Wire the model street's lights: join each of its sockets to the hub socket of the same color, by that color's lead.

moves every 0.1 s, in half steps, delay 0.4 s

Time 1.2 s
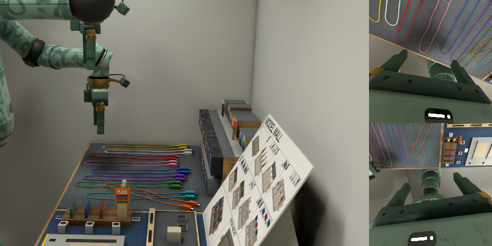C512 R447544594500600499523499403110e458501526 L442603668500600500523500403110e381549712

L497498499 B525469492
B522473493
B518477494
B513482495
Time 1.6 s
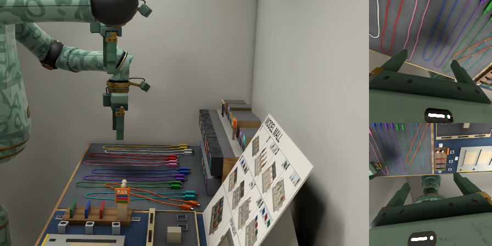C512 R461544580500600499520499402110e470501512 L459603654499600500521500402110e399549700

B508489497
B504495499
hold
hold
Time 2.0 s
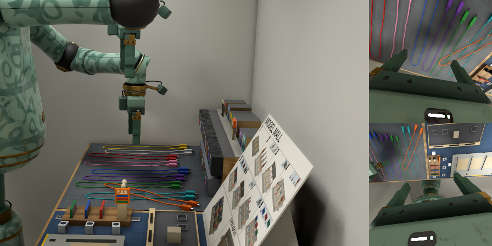C512 R473544568499600500518500402110e481502498 L472603643499600500519500402110e414549688

hold
hold
hold
R498504501e499486498 L500498500
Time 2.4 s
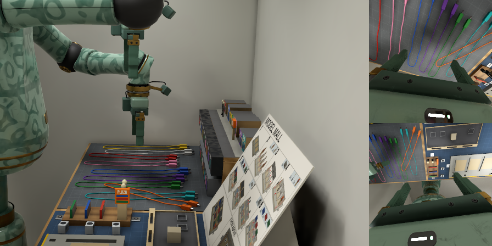C512 R473544567500600499518499402110e482502497 L473603642499600500518500402110e416549687

R498512501e499478494 Le505506504
R500522500e499482494 Le507510508
R502528499e500492496 L497498499e509514511
R500532500e501502497 Le512516512
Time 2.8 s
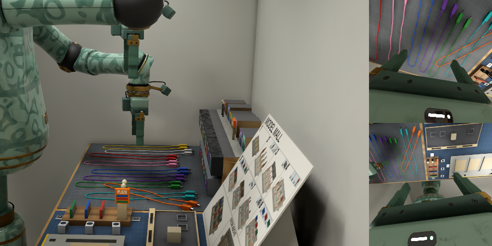C512 R473544567500600499518500402110e482501497 L473603641499600500518500402110e416549687

R497536499e501510497 Le513520514
R497538499e501514497 L500498500e514520512
R499538498e502514499 Le513518511
R500532500e502512499 L500500500e512514509
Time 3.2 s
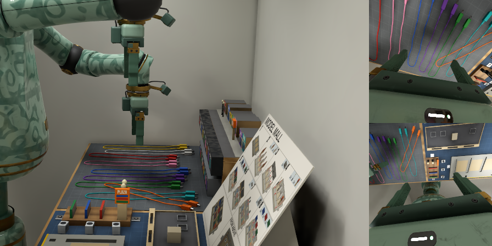C512 R473549567500600499518499402110e482498496 L472603641500600500518500402110e417551688

R500526500e500508500 Le510512508
R497518499e500506500
R497508499e498496501
Re497490499
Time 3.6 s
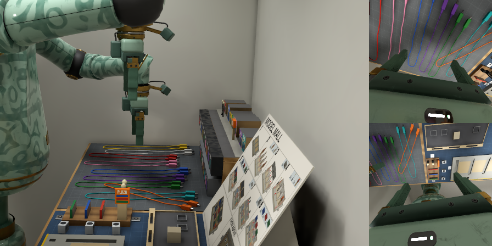C512 R473558567500600499518499402110e482501496 L473603641500600500518500402110e420556691

hold
hold
hold
R501500495 L503500510500502493460
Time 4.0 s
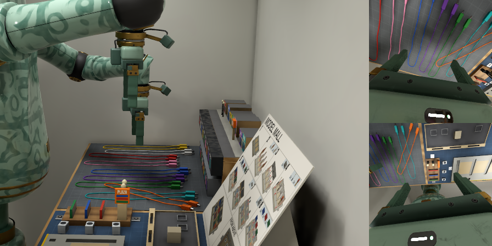C512 R473560567500600499518499402110e482502496 L473603642500600500518500402110e421557692

R499500487 L507496519503504485460
R498498476 L511494531505504476460
R500498468 L515492538506506471460
R501500458 L516492546506508466467
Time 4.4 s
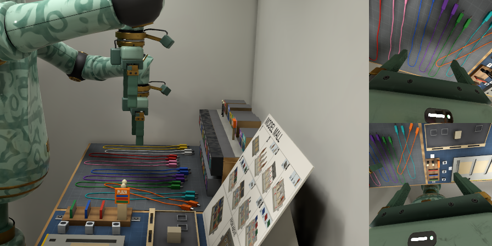C512 R473560567500600499518499402110e482501496 L473603642500600500518500402105e421557692

R500500453 L517490548505508465500
R500500449 L518490550504508463500
R501500446 L519488549504508463500
R499500447 L518490547504508463500
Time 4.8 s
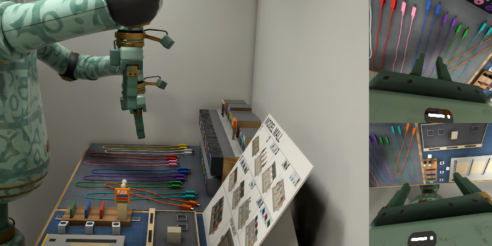C512 R473560562500600500518500402110e481501491 L475602648517598503515500401023e414557695

R500498449 L518490547504508463500
R500498456 L515490542504508467500
R501500462 L513490534503508473500
R500500472 L509494523501506481500
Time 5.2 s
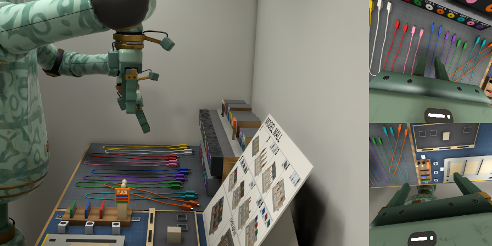C512 R474560551500600500518500402110e477501481 L479600659542590503509500400022e400555701

R501500481 L506496515499504487500
hold
L501498502
hold
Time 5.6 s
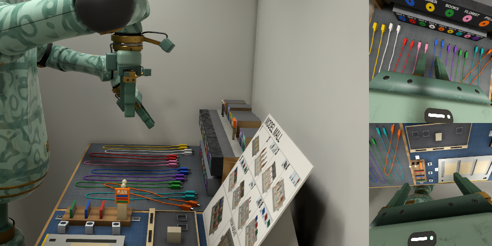C512 R474560542500600500518500402110e472502471 L482598667561579503503501400022e389549705

hold
hold
L507512517
L516526535
L524540553500504500500
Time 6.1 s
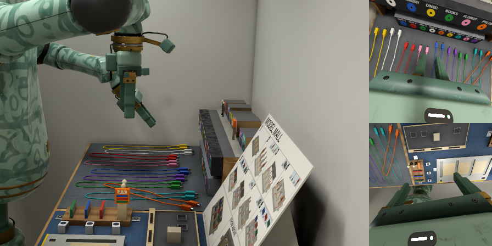C512 R474560541499600499518500402110e470502469 L483598668564577501502500400022e387546706

L529548566
L535554575499504498500
L537556578500506500500
L534552573
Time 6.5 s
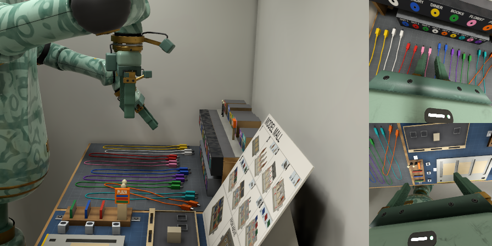C512 R474560541500600499518500402110e470502469 L485601673564577501502500400022e387547706

L529544562502504499500
L521530543
L512518528
L505506513
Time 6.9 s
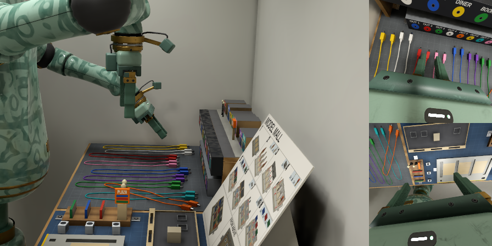C512 R474560541500600499518500402110e470502469 L492613688564577498498500400022e389549705

hold
L500500500500500500500
hold
hold
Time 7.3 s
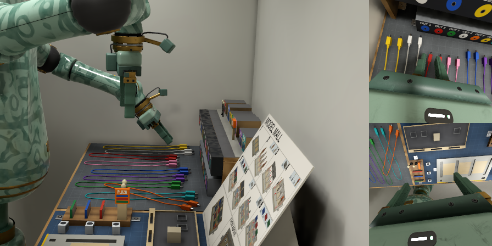C512 R474560541500600499518500402110e470502469 L496619696564577498496500400022e392553703

hold
L503516498500502500500
L507532496500506500500
L509540495500508500500
L507538496500506500500
L507534496
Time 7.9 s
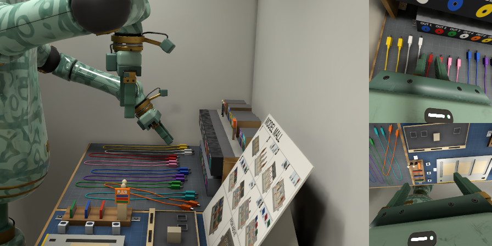C512 R474560541499600499518500402110e470502469 L497619697564577498496500400022e393553703

L503530498
L502524499
L503520501
L502512499
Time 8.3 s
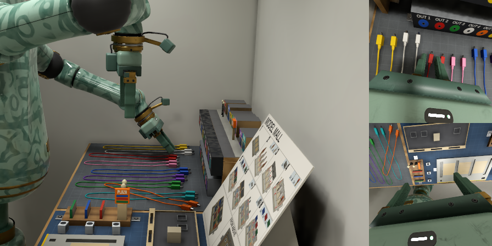C512 R474560541499600499518500402110e470502469 L498628696564577495492500400022e396558700

hold
hold
R503500501
L502510499501500502478
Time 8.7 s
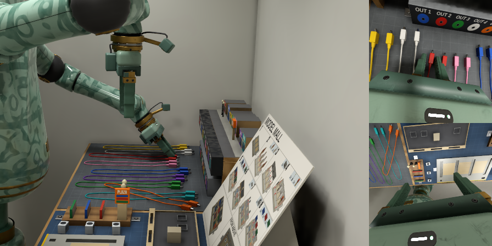C512 R473560541500600500518500402110e470502469 L499631696565576494492500400022e397560699

L502506499
L503504501
L503502505
hold
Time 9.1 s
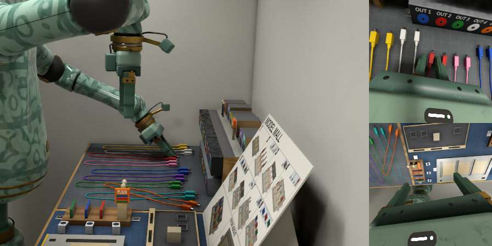C512 R474560541500600500518500402110e470502469 L499631696565576494492500400022e397560699

hold
hold
L497482502
L495460503
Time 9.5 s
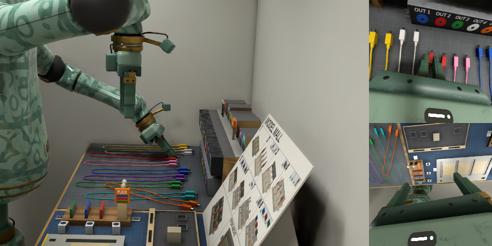C512 R474560541499600499518500402110e470502469 L499631695564577494491500400011e397560699

L500438512500498500500
L505428525500496500500
L514426547500494500500
L523430567500492500500
L528434576500490500500
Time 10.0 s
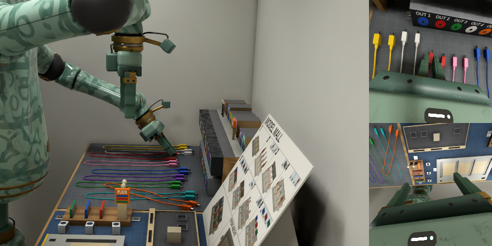C512 R474560541499600499518500402110e470502469 L499626696564577495492500400011e395556701

L528436576500490500500
L525442566500492500500
L521452555499494498500
L513466539502496499500
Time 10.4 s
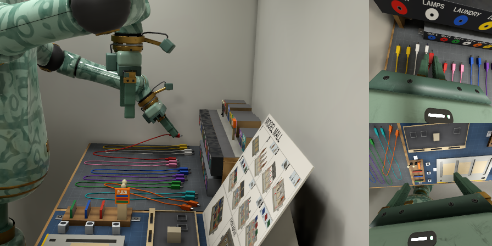C512 R474560541500600499518500402110e470502469 L502611707564577498497500400011e397550704

L508480525502496499500
L503488512
hold
L500498500
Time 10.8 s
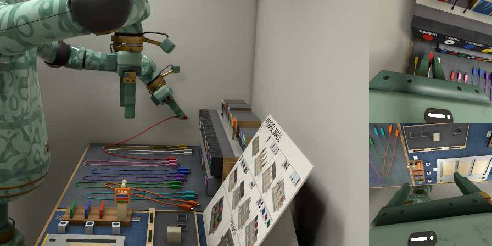C512 R474560541500600499518500402110e470502469 L507601719564577500501499400011e401548704

hold
hold
hold
L506512499
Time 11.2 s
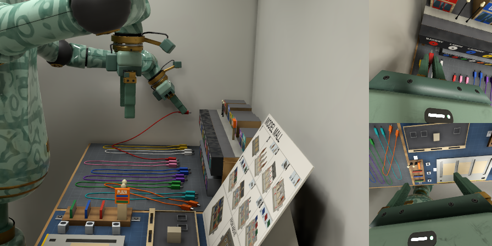C512 R474560541499600499518500402110e470502469 L508599722564576502503500400011e402548704

L515524498
L520530498
L522528499
L522520499
L523510500
L523502500
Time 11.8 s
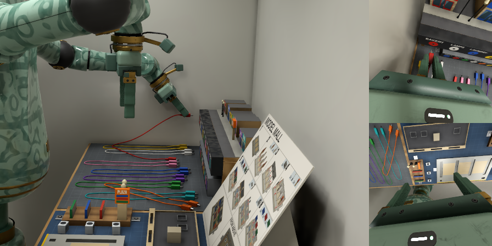C512 R474560541500600499518500402110e470502469 L510602722564576502503500400011e404549703

L523500500
L525498499
L531498501
L532498502
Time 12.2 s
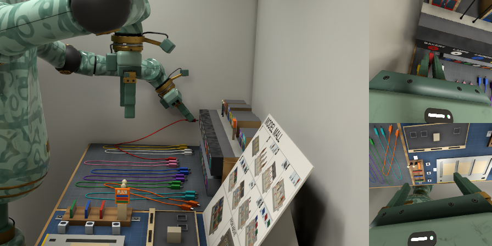C512 R474560541500600499518500402110e470502469 L515606722564576502503500400011e410552700

hold
hold
L516500500
L502500499
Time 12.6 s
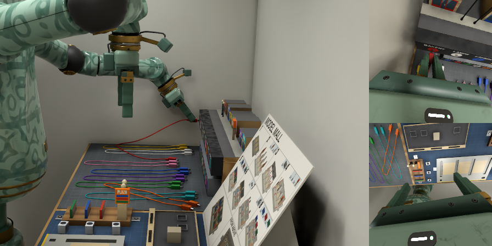C512 R473560541500600500518500402110e470502469 L515605722562579501502500400011e415553698

L496500498
L493498495
hold
L496498498
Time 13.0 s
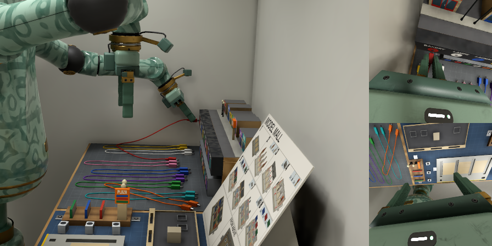C512 R473560541500600499518500402110e470502469 L515605722563578502503500400011e414553698

L504498500
L512500500
L516500500
L518498499
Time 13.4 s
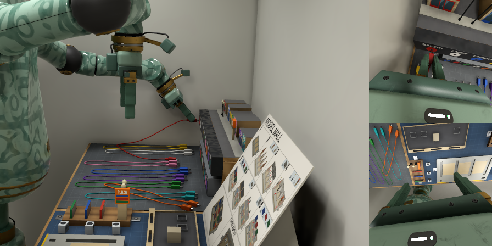C512 R474560541499600499517500402110e470502469 L515605721565576502503500400011e411553699

L522498499
L523500500
hold
hold
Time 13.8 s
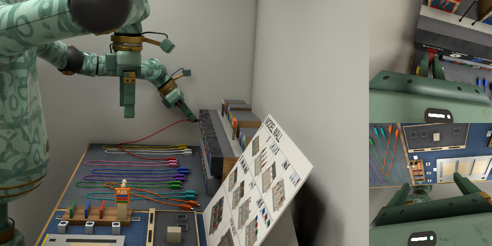C512 R474560541500600499518500402110e470502469 L516605721564577502503500400011e412553699

hold
L504500500
L497500499499500498511
L496500500
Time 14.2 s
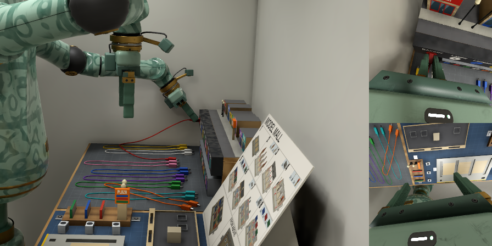C512 R473560541500600500518500402110e470502469 L518605721564577502503500400011e415553697

L497500499
hold
hold
hold
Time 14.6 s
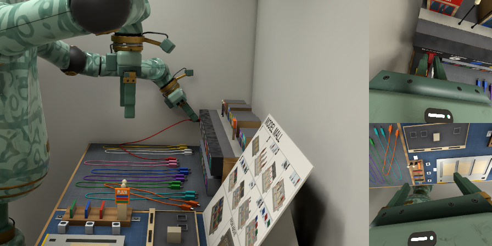C512 R474560541499600499518500402110e470502469 L518605721564577501502500400022e414553698

hold
hold
hold
hold
L497498499
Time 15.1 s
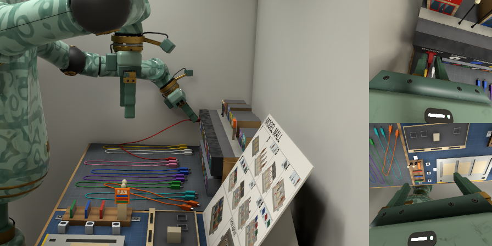C512 R474560541499600499518500402110e470502469 L518605721564577501503500400022e414553698

hold
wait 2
L484486500
L466472497
L446470483502502499500
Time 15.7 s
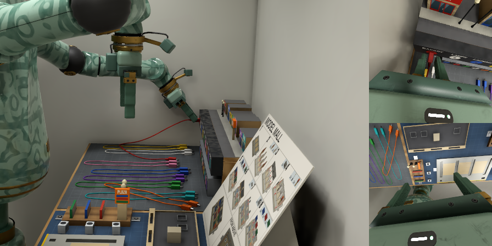C512 R474560541499600499518500402110e470502469 L517605721564577501503500400022e414553698

L438480462500504500500
L443494434500508500500
L453504412500508500500
L456510401498510501500
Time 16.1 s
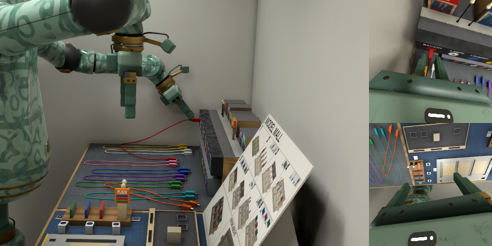C512 R474560541499600499518500402110e470502469 L513602721564577502503500400022e409551700

L457516400498510501500
L462532407498510501500
L472552421500510500500
L489566449500510500500
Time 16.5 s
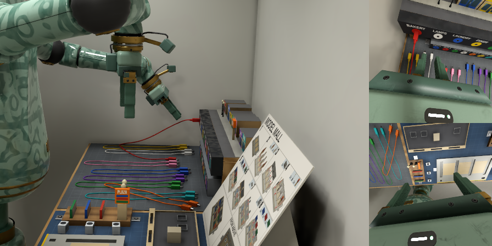C512 R474560541499600499518500402110e470502469 L502601707564576500499501400022e396546705

L500568477
L505554493498504501500
L503534498
L502514499500502500500
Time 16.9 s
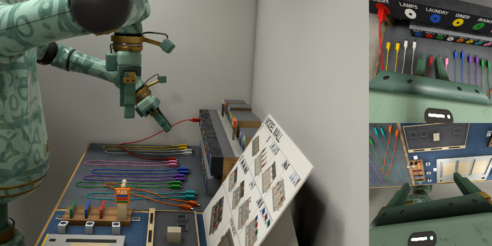C512 R474560541499600499518500402110e470502469 L495609689564577495492501400022e391547706

L500506500
hold
hold
hold
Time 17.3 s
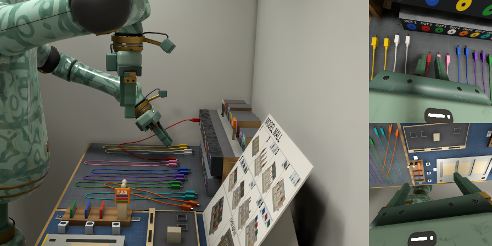C512 R474560541499600499518500402110e470502469 L496619687564577493489500401022e393553703

L502512499500498500497
L505528497
L507536496500496500500
L506534499
L504532500
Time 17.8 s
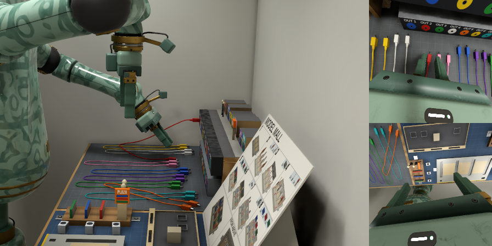C512 R474560541499600499518500402110e470502469 L496619687564577493489500401022e393554703

L503528498
L503524498
L503518501
hold
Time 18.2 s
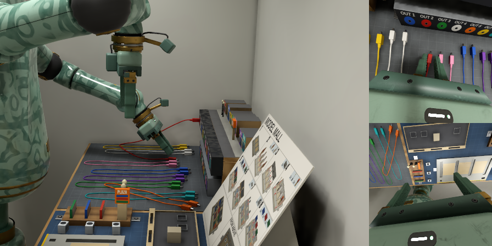C512 R474560541499600499518500402110e470502469 L497626687564577494491500400019e395558700

L500502500
hold
L500502500500500500481
hold
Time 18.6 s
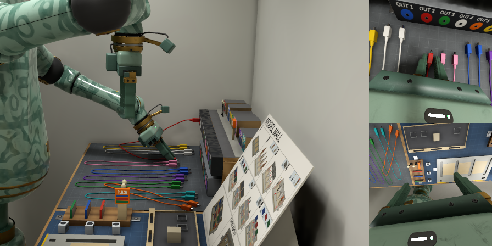C512 R474560541499600499518500402110e470502469 L498631687564577494491500400019e396561698

hold
hold
hold
hold
L499486503
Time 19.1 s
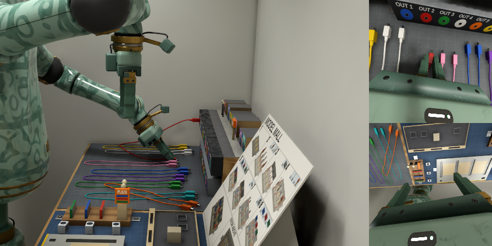C512 R474560541500600500518500402110e470502469 L498631686564577494491500400011e396561698

L502470503502498499500
L517456509500494500500
L530456512500490500500
L540466516500486500500
L542478517500486500500
L534486515500490500500
L523490507500494500500
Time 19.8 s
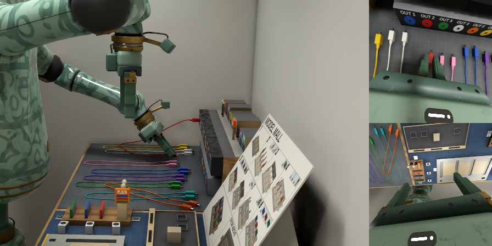C512 R474560541499600499518500402110e470502469 L499626688564577495493500400011e396559699

L509494504
L503496501501498497500
hold
hold
